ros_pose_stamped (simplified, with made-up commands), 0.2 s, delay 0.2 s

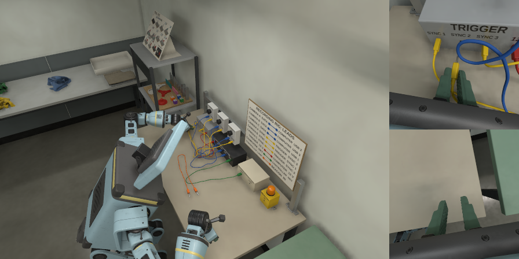R 417 -308 145, 33 9 -94, 26 -97 0, 25. L 496 641 50, 60 35 -72, 24 -94 -26, 12. Base. Camera 249 -933 1310, 13 77 -63, 98 -20 -4
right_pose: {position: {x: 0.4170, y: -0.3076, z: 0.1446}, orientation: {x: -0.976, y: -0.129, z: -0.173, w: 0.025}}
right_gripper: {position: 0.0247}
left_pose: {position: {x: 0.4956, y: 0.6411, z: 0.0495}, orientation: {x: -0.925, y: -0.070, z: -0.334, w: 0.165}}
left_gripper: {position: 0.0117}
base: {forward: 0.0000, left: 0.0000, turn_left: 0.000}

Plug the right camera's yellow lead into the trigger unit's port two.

right_pose: {position: {x: 0.4171, y: -0.3076, z: 0.1446}, orientation: {x: -0.976, y: -0.129, z: -0.173, w: 0.025}}
left_pose: {position: {x: 0.5133, y: 0.6437, z: 0.0456}, orientation: {x: -0.922, y: -0.061, z: -0.331, w: 0.189}}
left_gripper: {position: 0.0000}
base: {forward: 0.0001, left: 0.0000, turn_left: 0.000}
